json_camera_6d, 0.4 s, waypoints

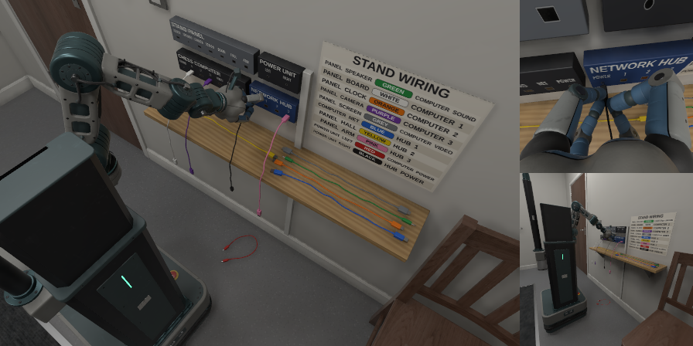R -38 -220 1130, 50 -12 86, 23 97 0, 8, tips 0 -13 158, 21 0 124, 0 13 160, -16 0 159. Base. Camera 1693, 0 -61 -80
{"arm": {"position": [-0.038, -0.220, 1.130], "rotation": [0.838, -0.196, -0.510, 0.228, 0.974, 0.001], "gripper": 0.008, "thumb": [0.000, -0.013, 0.158], "index": [0.021, 0.000, 0.124], "middle": [0.000, 0.013, 0.160], "ring": [-0.016, 0.000, 0.159]}, "base": [0.000, 0.000, 0.000]}

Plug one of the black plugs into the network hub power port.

{"arm": {"position": [-0.037, -0.223, 1.131], "rotation": [0.834, -0.200, -0.515, 0.237, 0.972, 0.006], "gripper": 0.000, "thumb": [0.000, -0.014, 0.158], "index": [0.021, 0.000, 0.125], "middle": [0.000, 0.006, 0.157], "ring": [-0.011, 0.000, 0.157]}, "base": [0.000, 0.000, 0.000]}
